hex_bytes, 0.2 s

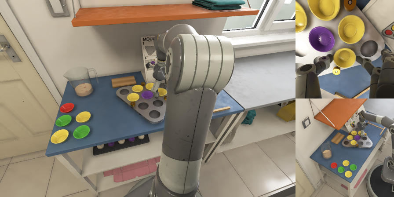R 79 495 615, 1 100 3, 59 -3 81, 67, tips 0 -46 175, 30 111 168, 0 44 178, -30 111 168. Base. Head -31 42. Camera 1300, 0 67 74, 100 0 0

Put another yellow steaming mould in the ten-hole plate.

8008008008008008008958007C77FF800800800800841803800800800800800800800800
